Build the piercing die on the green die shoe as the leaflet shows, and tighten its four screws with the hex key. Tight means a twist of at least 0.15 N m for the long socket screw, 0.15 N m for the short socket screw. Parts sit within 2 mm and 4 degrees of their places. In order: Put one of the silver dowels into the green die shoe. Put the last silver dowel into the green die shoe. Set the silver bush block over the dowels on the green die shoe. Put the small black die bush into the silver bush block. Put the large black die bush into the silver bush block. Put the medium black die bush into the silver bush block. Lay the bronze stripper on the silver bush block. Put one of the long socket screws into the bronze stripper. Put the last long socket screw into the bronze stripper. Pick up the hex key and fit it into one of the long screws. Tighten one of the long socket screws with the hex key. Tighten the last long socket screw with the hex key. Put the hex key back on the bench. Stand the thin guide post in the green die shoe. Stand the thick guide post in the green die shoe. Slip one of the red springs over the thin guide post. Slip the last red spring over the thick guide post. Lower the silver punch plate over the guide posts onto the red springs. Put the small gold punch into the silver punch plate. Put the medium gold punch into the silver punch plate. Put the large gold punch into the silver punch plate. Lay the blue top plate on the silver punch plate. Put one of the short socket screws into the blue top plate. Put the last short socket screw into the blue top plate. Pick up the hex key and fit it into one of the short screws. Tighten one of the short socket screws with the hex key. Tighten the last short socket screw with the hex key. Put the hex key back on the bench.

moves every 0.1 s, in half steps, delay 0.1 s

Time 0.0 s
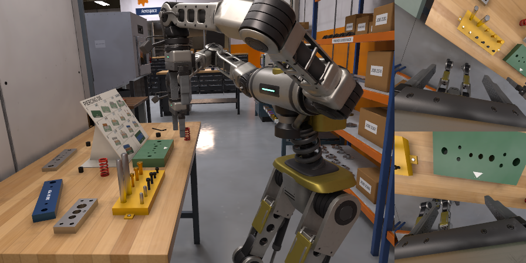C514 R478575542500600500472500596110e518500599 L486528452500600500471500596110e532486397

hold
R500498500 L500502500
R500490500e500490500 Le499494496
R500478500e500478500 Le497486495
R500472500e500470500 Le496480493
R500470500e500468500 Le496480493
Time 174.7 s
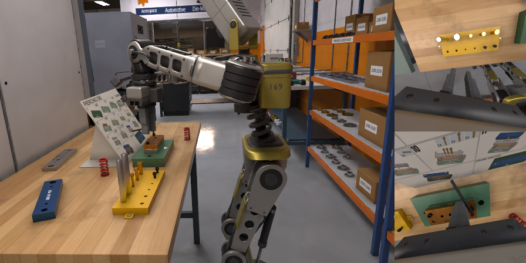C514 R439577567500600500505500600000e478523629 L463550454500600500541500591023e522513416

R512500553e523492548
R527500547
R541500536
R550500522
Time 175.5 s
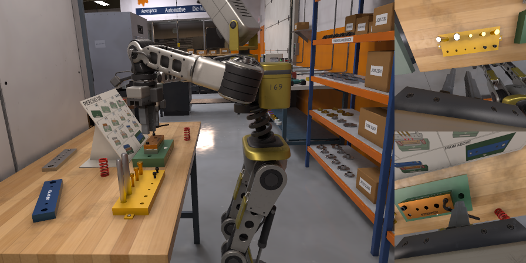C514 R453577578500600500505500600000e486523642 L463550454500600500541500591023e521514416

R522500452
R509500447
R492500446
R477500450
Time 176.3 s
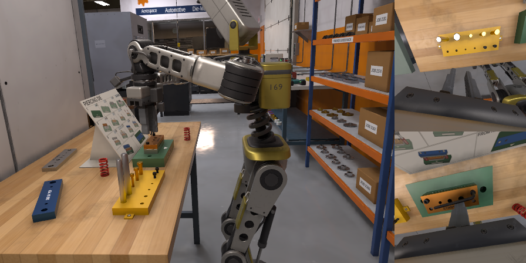C514 R448577561501600500505500600000e477523626 L463550454500600500541500591023e521514416

R452500525e500502500
R461500537e505498513
R474500549
R487500554
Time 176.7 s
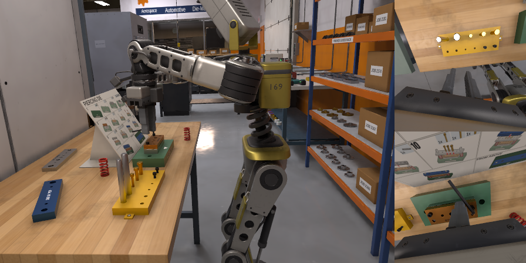C514 R439577567500600500505500600000e478522629 L463550454500600500541500591023e522514416

R508500554
R523500548
R537500539
R547502527
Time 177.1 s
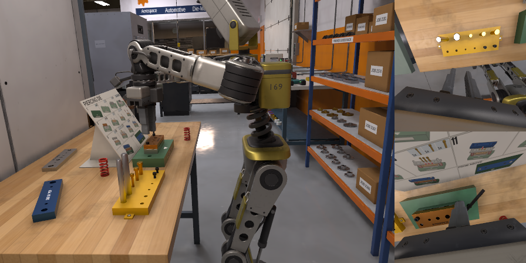C514 R441577578500600500505500600000e483523638 L463550454500600500541500591023e522514416

R552502511
R554500496
R551500479e503496505
R541500464
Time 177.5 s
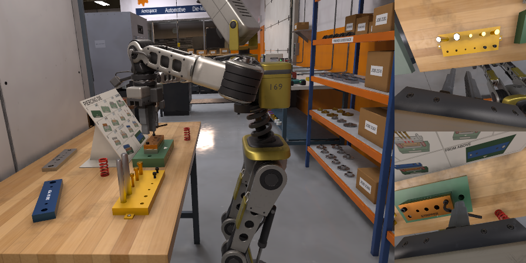C514 R453577579500600500505500600000e486523643 L463550454500600500541500591023e522513416

R527500453
R513500446
R494500446
R481500449
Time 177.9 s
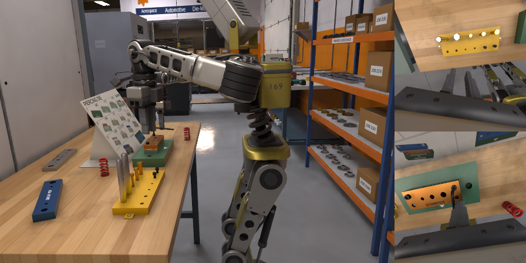C514 R457577569500600500505500600000e481523635 L463550454500600500541500591023e522513416

R466500458
R455500471
R446500487
R446500504
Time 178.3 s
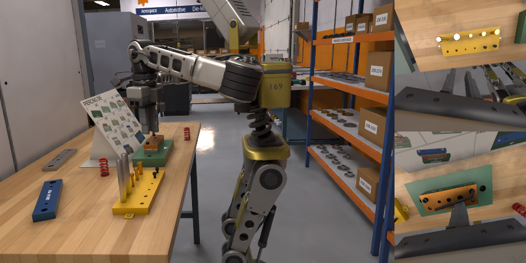C514 R449578561501600500505500600000e477524626 L463550454500600500541500591023e522513416

R449500521
R457500530
R476500522
R492500508
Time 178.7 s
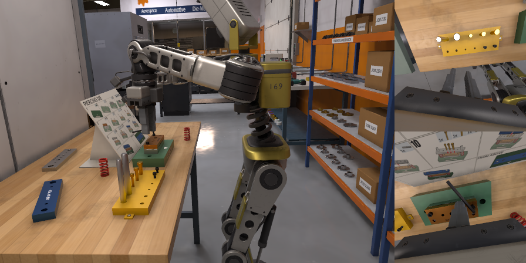C514 R439578565500600500505500600000e477523627 L463550454500600500541500591023e522513416

hold
hold
R497500523e506492517
R494500546
